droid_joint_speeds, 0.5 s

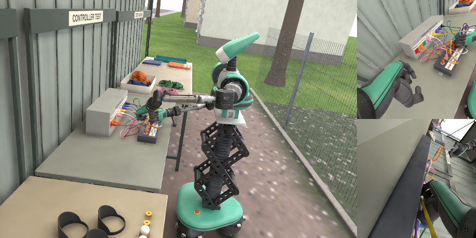R joints 10 26 -41 101 -28 -12 -23, 525 -30 880, 96 -7 -26, 11 99 11, 0, tips 13 39 103, 18 60 109, 7 46 62, -10 44 56, -22 42 50. L joints 118 78 -122 81 132 -60 -35, 486 408 1038, -16 -27 -95, -86 51 0, 12, tips 18 -28 107, 18 -66 108, 6 -44 74, -10 -40 66, -21 -39 60. Torso joints 314. Base. Camera 332 1860 1646, -1 -93 -36, -99 -4 13

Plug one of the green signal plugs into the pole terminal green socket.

[-0.04, 0.00, 0.01, 0.03, -0.02, 0.00, 0.00, 1.00, 0.000, 0.000, 0.000, 0.000, 0.000, 0.000, 0.000, 0.000, 0.000, 0.000, 0.000, 0.000, 0.000, 0.000, 0.000, 0.00, 0.01, 0.00, 0.01, -0.01, 0.00, 0.00, 0.87, 0.000, 0.000, 0.000, 0.000, 0.000, 0.000, 0.000, 0.000, 0.000, 0.000, 0.000, 0.000, 0.000, 0.000, 0.000, 0.000, 0.000, 0.000, 0.000]
